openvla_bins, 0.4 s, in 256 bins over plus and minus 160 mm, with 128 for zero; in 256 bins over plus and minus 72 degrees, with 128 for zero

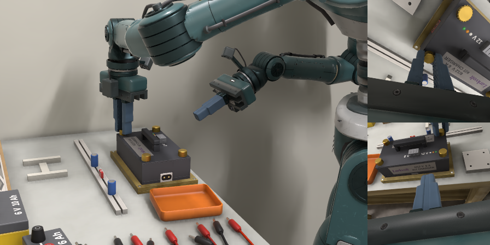R 38 -19 1230, -79 55 -26, -48 -29 83, 0. L -134 10 1196, -3 95 31, 70 24 -68, 16. Base. Camera 451, 3 -95 -30

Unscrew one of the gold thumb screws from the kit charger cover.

128 128 128 128 128 128 1 128 128 128 129 54 104 59 128 128 128
